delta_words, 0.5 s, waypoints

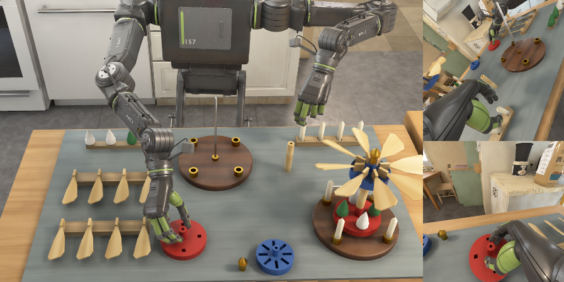R -68 961 769, 50 82 -28, -48 0 -88, 31, tips 15 24 124, 23 70 125, 6 70 125, -10 40 66, -21 39 60. L 266 898 1128, -1 100 1, 48 0 88, 32, tips 15 -24 124, 23 -70 125, 6 -71 125, -10 -40 66, -21 -39 59. Base. Camera 1008, 0 66 75, 100 0 0

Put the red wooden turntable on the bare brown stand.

R right 0 close 15t500507500i500492500m500492500r500500499l500500500 L right 0 open 1t500500500i500500500m500500500r500500500l500500500 B500500500
